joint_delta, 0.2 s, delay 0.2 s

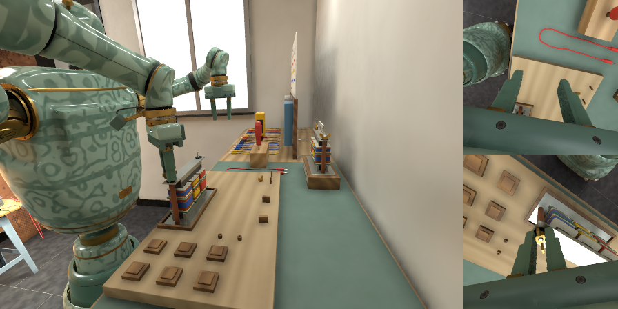R joints 131 33 -117 121 133 -83 56, 401 -127 163, 0 0 -100, -72 69 0, 13. L joints 119 63 -91 117 150 -125 9, 418 289 238, 1 -1 -100, 100 1 1, 48. Torso joints 297. Base. Camera 665 -562 348, -24 93 -29, 97 23 -7

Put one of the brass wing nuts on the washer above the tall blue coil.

R481509521498502479431538 L500500500500500500500500 B500500500
